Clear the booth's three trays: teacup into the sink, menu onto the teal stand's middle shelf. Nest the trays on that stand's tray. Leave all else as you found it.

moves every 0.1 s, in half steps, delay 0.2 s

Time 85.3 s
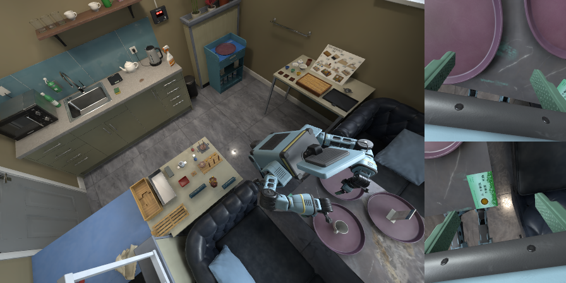C560 R639802281500600499424500435110e563750290 L720824319501600499424500435110e759780385

hold
R500494500e500490506 L500494500e503518492
R499480502e500472513 L500478500e503540484
R499468502e499458515 L500468500e500540481
R500468500e500456513 L500468500e496530482
R501480498e502470507 L500482500e495530485
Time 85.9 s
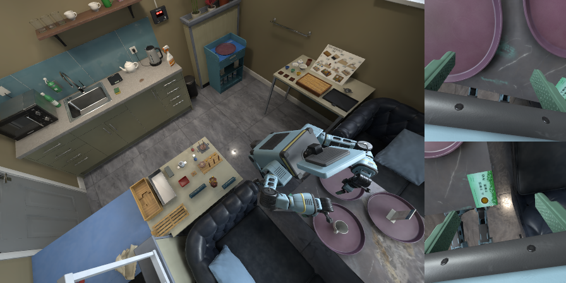C560 R639799281500600499424500435110e563747292 L720821319500600499424500434110e760784384

Le497528490
hold
hold
hold
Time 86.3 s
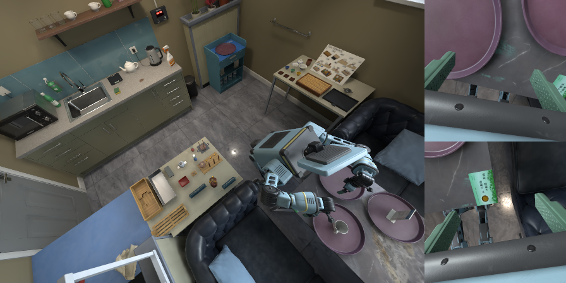C560 R639795281500600500424500435110e563741293 L720818319500600499425500434110e759791381

hold
B503502499
B512507494
B526514487
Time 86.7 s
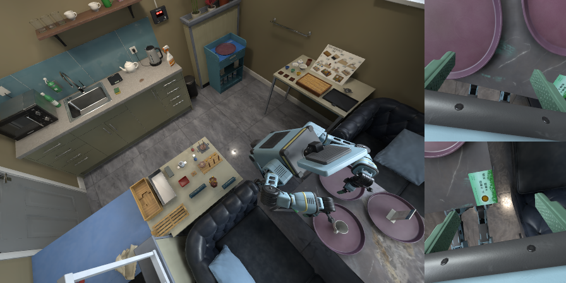C560 R639795281500600499424500435110e563741293 L720818319500600499425500434110e759791380

B538521481
B546525478
B547526477
B543523479
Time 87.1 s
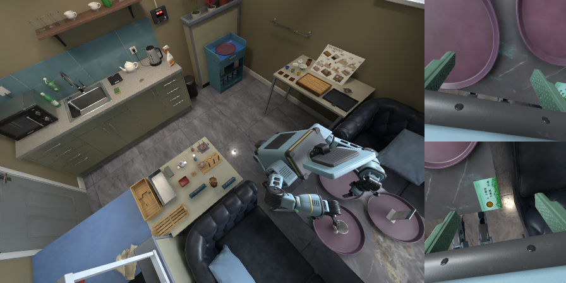C560 R647795275500600499421500438110e570741292 L730818310501600499422500438110e768791372

B533518484
R496500501 L496498501 B519511490
hold
hold
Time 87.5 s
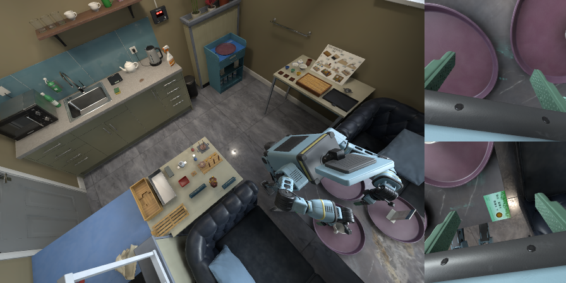C560 R659795267500600500418500443110e583741288 L743818297500600500418500442110e786791356

hold
hold
hold
hold
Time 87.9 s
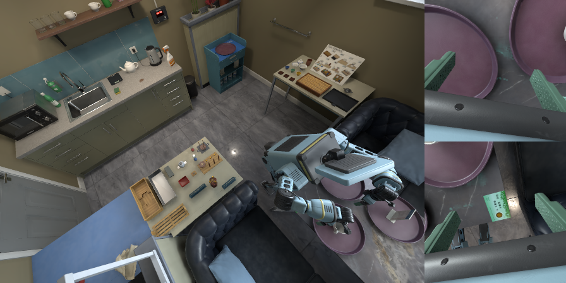C560 R658795268500600499418500443110e583741288 L742818297501600499418500442110e787791354

hold
hold
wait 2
L498500499499498502500
L494502500499496504500
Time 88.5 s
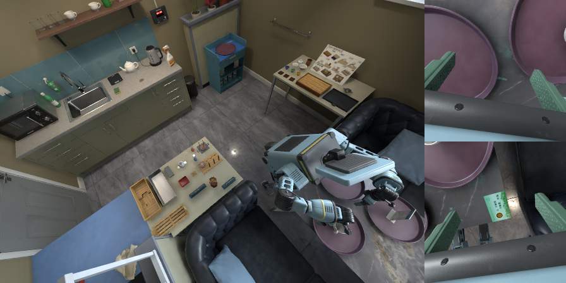C560 R658795267500600499418500443110e583741288 L743818297500600499418500442110e787791354

L487502500499496508500
L482502498498492512500e503502503
L476504496498488516500e504496506
L472502496499486521500e507502509
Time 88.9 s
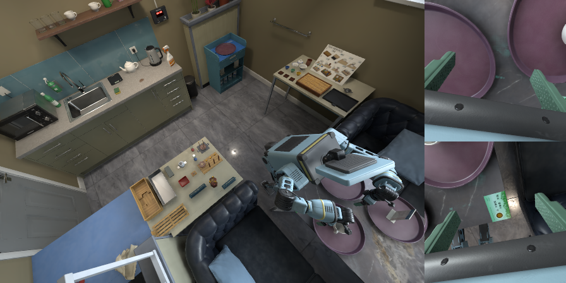C560 R658795267500600499418500443110e583741288 L742818297498600499419498441110e787792354

L467500497498484525500e507504509
L463500497499480527500e511508512
L456496497501476532500e511508512
L451492495504472537500e512506515
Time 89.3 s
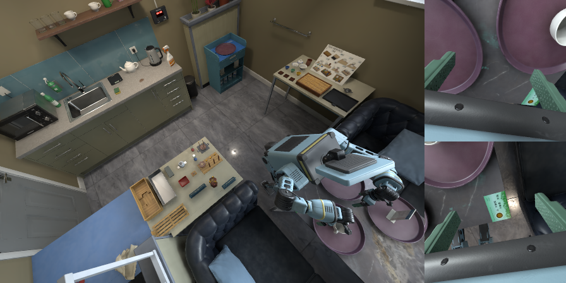C560 R658795267500600499418500443110e583741288 L736819296485599497426487434110e789792356

L449484495505470540500e509504512
L449476495508468543500e513508517
L450470493513464547500e513510517
L450462491516462552500e513512517
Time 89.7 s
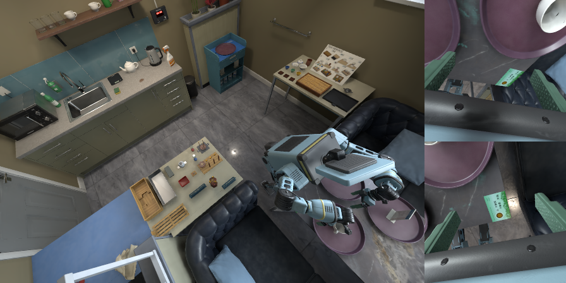C560 R658795267500600499418500443110e583741288 L726817295462592493446471421110e791793359

L453454488519460555500e514512520
L459446485524458557500e512508519
L466438482529456561500e514508522
L476434477533456563500e514512522
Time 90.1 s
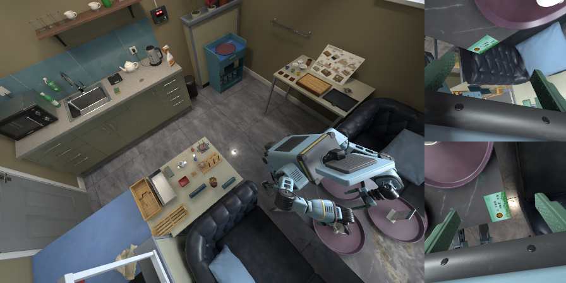C560 R658795267500600500418500443110e583741288 L714809293430570485487467407110e793795362

L489430471538456566500e514512522
L501424466541456570500e512512521
L515424463546456574500e513512524
L532428458548458574500e514512526
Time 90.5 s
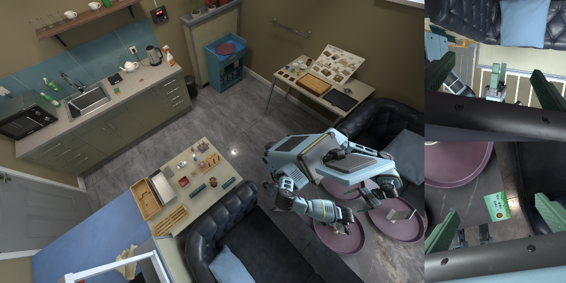C560 R658795267500600500418500443110e583741288 L709794288412537472529495404110e796797367

L548436453551458577500e511512523
L562442450550460579500e513512528
L577454449552460582500
L590470449552462582500
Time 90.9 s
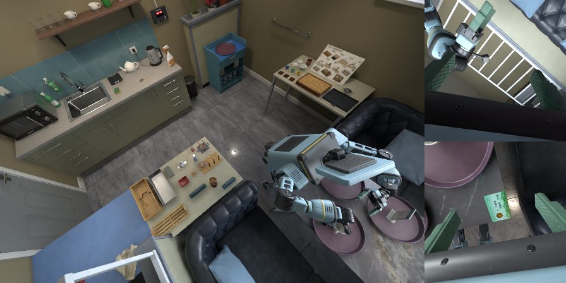C560 R658795267500600499418500443110e583741288 L715779279414501449544550426110e799799372

L601482453551462584500
L606500457549464583500
L613514463545464582500
L617530469543462581500
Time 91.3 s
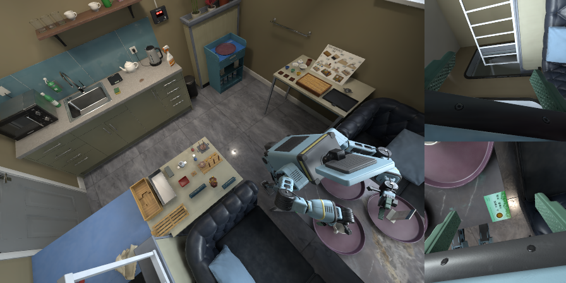C560 R658795267500600499418500443110e583741288 L734771269440479423514592464110e801801378

L615544479542460580500e508506526
L614558489538460579500e508504526
L608566500535460576500e507504524
L600576510534460571500e506506525
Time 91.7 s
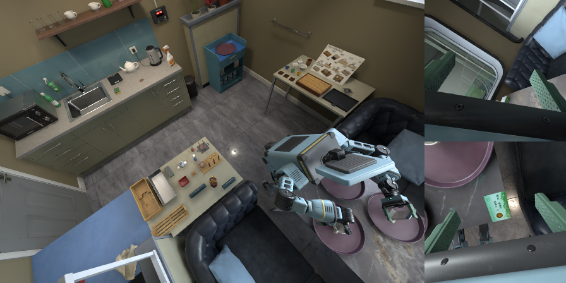C560 R658795267500600499418500443110e583741288 L759777262477482404460591492110e803803384

L593578520530460566500e505504523
L585584530527458562500e506504525
L574584537526460558500e505504523
L564578542524460553500e504500518
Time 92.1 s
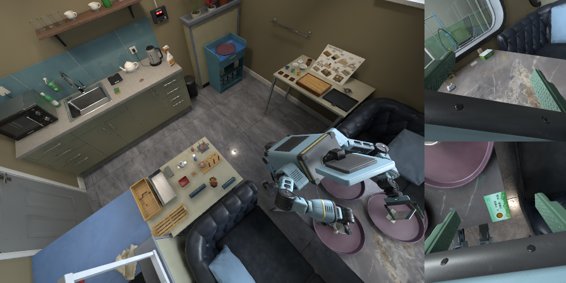C560 R658795267500600499418500443110e583741288 L781793264512503401420559493110e805804389

L554576545522462546500
L547572548521462541500
L540566548519464536500e502502513
L532558547517468531500e502498513
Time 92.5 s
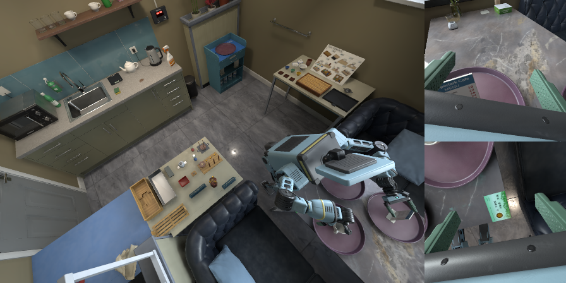C560 R658795267500600500418500443110e583741288 L796810273533529410407526474110e805805394

L526550545516472527500e503498516
L519546543513474524500e501502509
L515536537510478519500e501504509
L512530532510482514500e501500509
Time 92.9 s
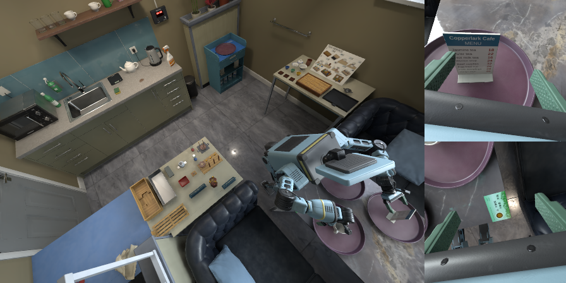C560 R658795267500600499418500443110e583741288 L803823284544550425412507453110e806806397

L508522524509486512500
L505514517506490508500
L503508510
L501504503502498501500
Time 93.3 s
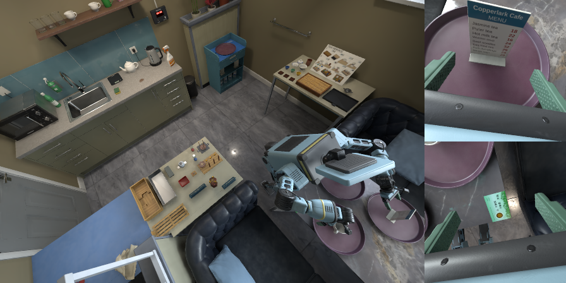C560 R658795267500600499418500443110e583741288 L806830290547559434418501442110e806806398

L500500500
hold
hold
hold
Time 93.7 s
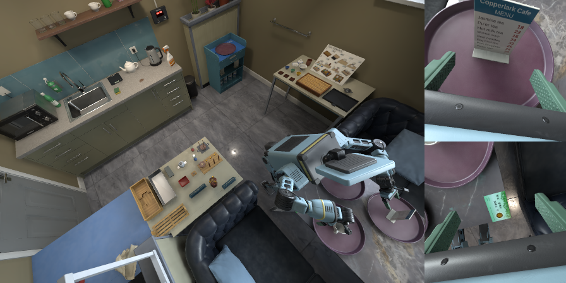C560 R658795267500600499418500443110e583741288 L806831292548562438421500439110e806806398

R498500499
R492498493499502497500
R486498486499504497500
R477498481499506496500 L500500500
R470498477498506493500e467518510
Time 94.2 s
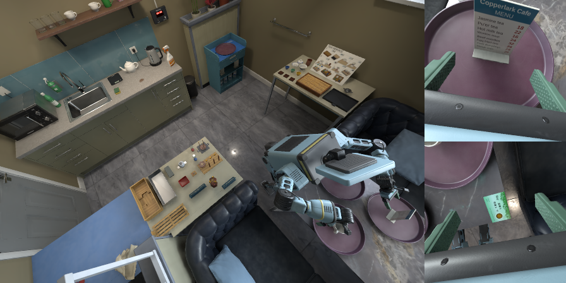C560 R657795266501600499417500444110e582741288 L806831292548562438420500439110e806806398

R461498471497508490500e459524513
R456500469497510490500e454532509
R451504466497510490500e449540507
R447510464498508489500e449546507
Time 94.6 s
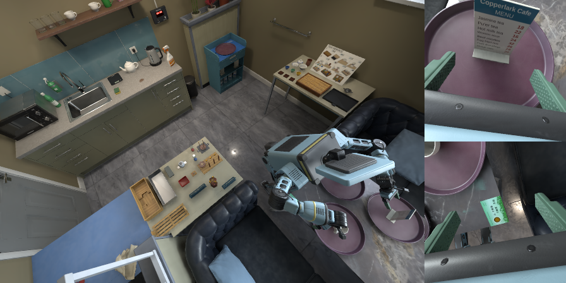C560 R650794261507600497414505449110e575745289 L806831292548562438420500439110e806806398

R445518464500508487500e447556507
R446524466501508485500e448566503
R452532468503506486500e454574499
R460542469503504486500e460580494
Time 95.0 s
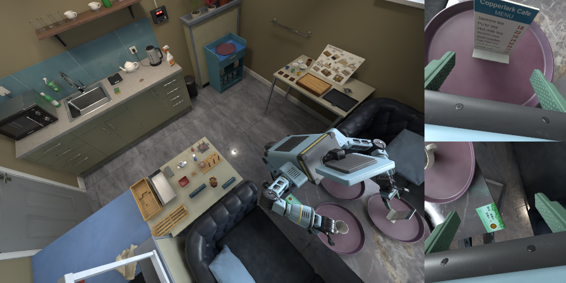C560 R638797253516599496412513454110e564756291 L806831292548562437420500439110e806806398

R470550470503500486500e468586489
R483556475503496486500e478590484
R499562478505492487500e489594477
R517562483505488487500e502596469
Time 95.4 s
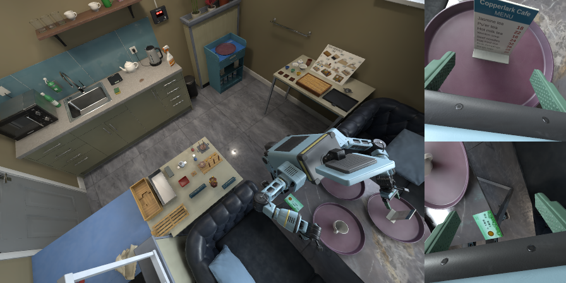C560 R630806246527596498413524456110e555774290 L806831292548562437420500439110e806806399

R533562486504486489500e517592464
R550560490501480490500e530586458 Le500502500
R563556495499476491500e545578452
R578546500496474492500e553568451
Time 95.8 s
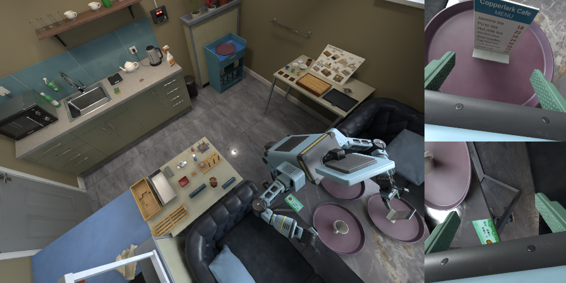C560 R633818243536593503420533450110e555794283 L806831292548562438420500439110e806806399

R587540505495472496500e568558446
R594530510492470497500e574544448
R597522515490468499500e579532450
R595514519487468502500e582520453
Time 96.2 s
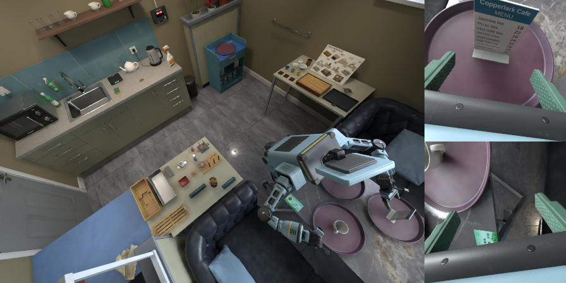C560 R652830243539592510434535433110e567810272 L806831292548562438420500439110e806806398

R592508522486468504500e584510455
R588500522484468503500e582498461
R582496525482470504500e580492467
R576494525482472504500e573486473
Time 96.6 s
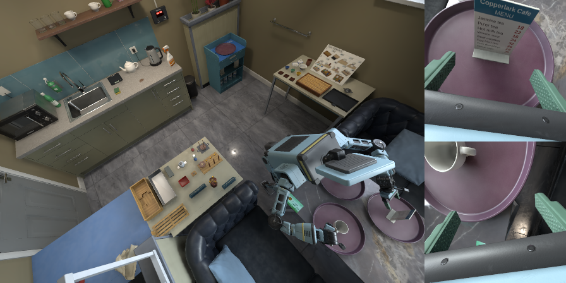C560 R670833246536593510450528418110e584815262 L806831292548562438421500439110e806806398

R566494523482476504500e569482478
R556492522483478505500e559480483
R548492521483480505500e551478486
R540492518485484505500e544482490
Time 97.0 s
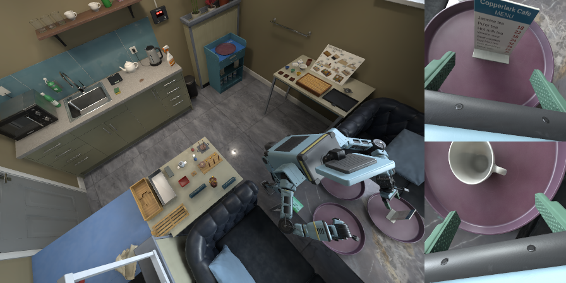C560 R688832252530595504470513406110e601812255 L806831292548562438420500439110e806806398

R533494516488488504500e539484492
R524494511490490503500e529486495
R513496505493494502500e518490498
R506498502
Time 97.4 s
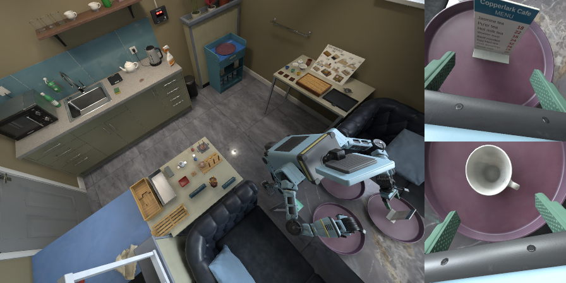C560 R696830255526597497480502402110e611808253 L806831292548562438420500439110e806806398

R502500501
hold
hold
R509510499501500503500 L506510494498500499500
R518522498 L512522485
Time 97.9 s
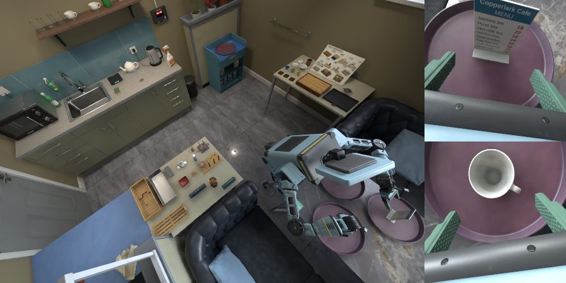C560 R698830256525597495482500402110e613807253 L806831292548562438420500439110e806806398

R530536494501500504500 L523544470496500499500
R537544492502500507500 L532556458495502496500
R539550492502498507500 L536562453495502496500e492524474
R534546493501500504500 L538554454495500496500
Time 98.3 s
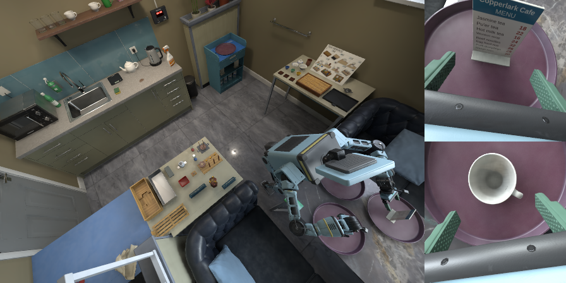C560 R701834255524597496482500402110e617808253 L809836288548560436421500439110e806809397

R525538496499500504500 L532538456
R516530497499500502500 L529524461
R511530498 L528514463
R509530499 L528510463
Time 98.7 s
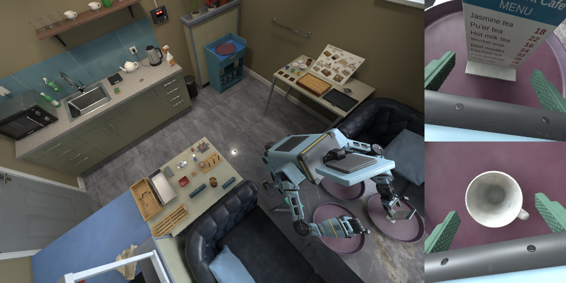C560 R708843254519598497482500402110e625812253 L816847280549558435420500440110e804814391

R507526498 L524508468
R504522499 L519504475498500499500
R502514501 L509502486
R502504501
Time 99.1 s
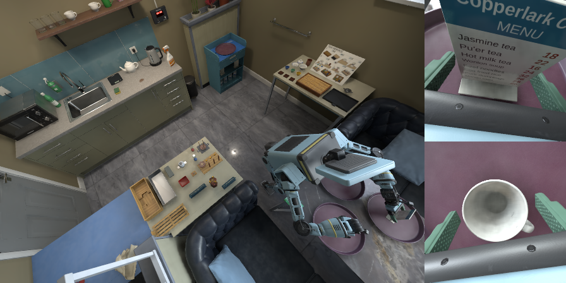C560 R711850253519598497483500402110e626815254 L822850271549558435420500440110e802816384

hold
R500498500500500500469 L500500500500500500486
hold
hold
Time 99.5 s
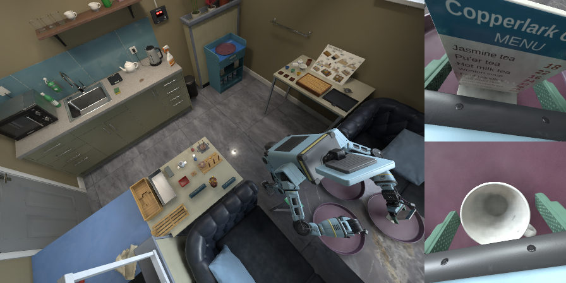C560 R711852253519598497483500402110e626816254 L824851269549557434420500440110e801816383

hold
R500498500 L499498502
R500488500 L499486504500500500495e505486504
R500474500500500500491 L495470507
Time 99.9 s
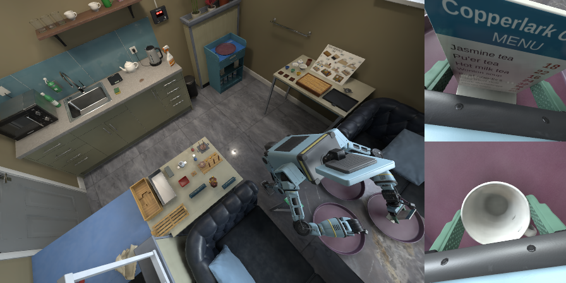C560 R711851253519598497483500402086e626816254 L824851269549557434420500440100e801816382

R500450500e506470496 L490444511
R498428499500502500500e508458494 L483422519
R491412497500512500500e502456494 L472410532500502500500
R482410496500520500500e498458495 L460412541
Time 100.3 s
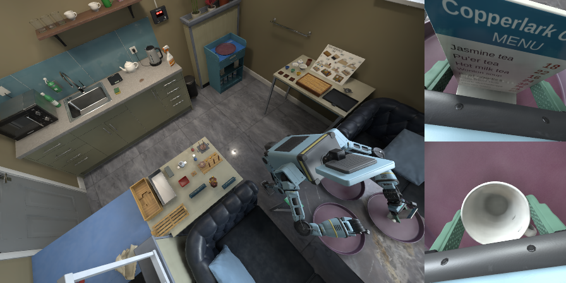C560 R711848253519598497483500402086e627813254 L823847270549557434420500440100e802812384

R474418495499526497500e487454495 L452414547
R470432494498532499500e476446496 L447420549502502501500
R468438493498534499500e475442498 L446420551
R470440496499534497500e472440501 L445422553
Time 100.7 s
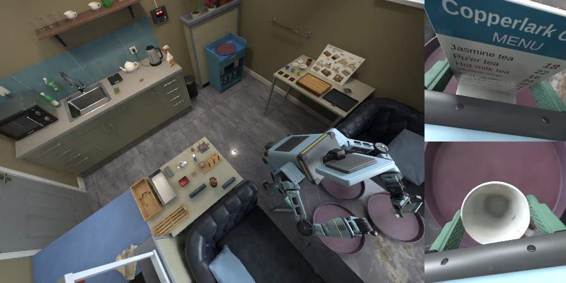C560 R708827253519598494470500405086e626803252 L815825279549557434420500441100e805804390

R468442495499534497500e471446503 L446420551500502500500
R468442493498532499500e473442505 L446420551
R468442493498532499500e476444508 L451424548e501478509
R468440493499534497500e475444510 L455432543e500468506
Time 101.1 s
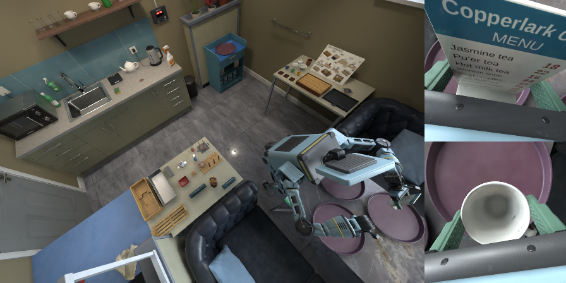C560 R701814251518598488446500416086e620791252 L803808290548557433419500442100e806796395

R468442493499534497500e476446513 L466454530502502501500
R470442496498532499500e478444515 L479468518
R476458496498524499500e485462512 L491488507500500500500
R484470497498516499500e491478507 L497494501
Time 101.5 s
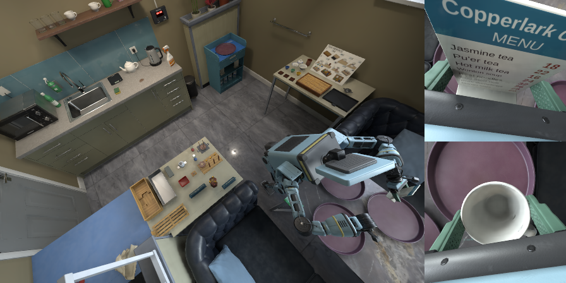C560 R694802250516597483427500432086e615779255 L793794299547557433418500443100e806789398

R492486497500508500500
hold
hold
hold
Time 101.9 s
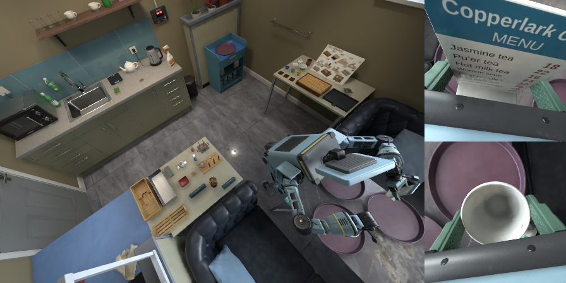C560 R690795250514597480418500442086e612773257 L792792300547557433418500442100e806788398

B498500499
B494499497
B489499496
B485498494
B481498492
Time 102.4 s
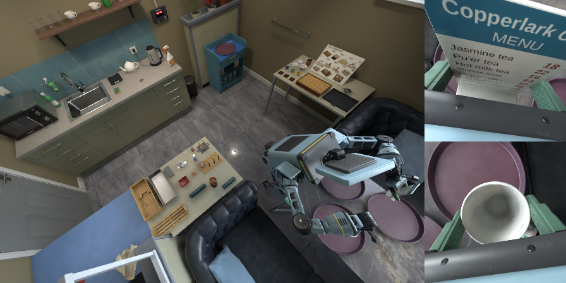C560 R689795250514597480418500443086e611773257 L791792300547557433418500443100e805788398

B477498490
R499498502 B473497488
B469496486
B465496485
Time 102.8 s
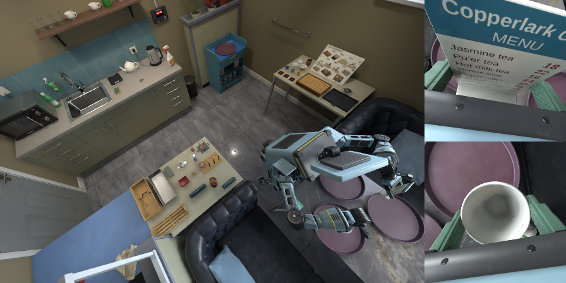C560 R681795255513597480417500444086e603773265 L784792303545557432417500445100e800788400

B461496483
B458496482
B455496480
B451496479
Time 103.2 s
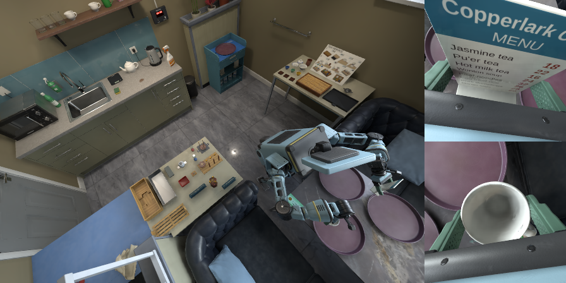C560 R665795266512597480414500448086e588773279 L770792309542557430414500449100e790788405

B448495477
B445495476
B441495474
B439495473
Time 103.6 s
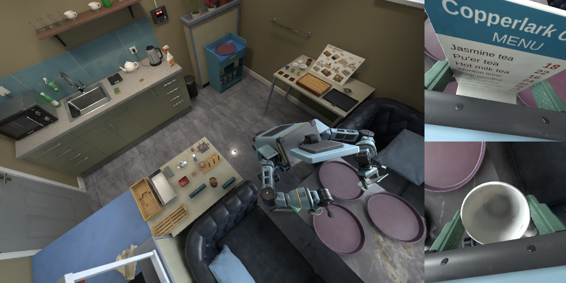C560 R643795282511597479411500454086e567773300 L751792319538557427411500454100e778788413

B437494473
B435494472
B432494471
B431494470
